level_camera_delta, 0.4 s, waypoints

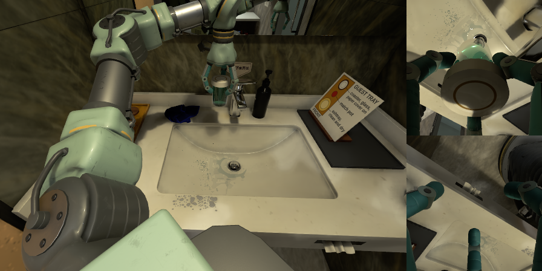R 458 280 54, 1 100 0, -100 1 -6, 79, tips 0 -48 147, 41 23 146, -41 24 147. L 58 295 571, 1 100 -1, 26 0 97, 49, tips 0 32 146, 28 -16 146, -29 -17 146. Base. Head 48 42. Camera 495, 0 67 74, 100 0 0

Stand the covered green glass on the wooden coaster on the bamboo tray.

R500500500500500500501t500500500i500500500m500501500 L356521587501500500485t500489497i487506496m514508495
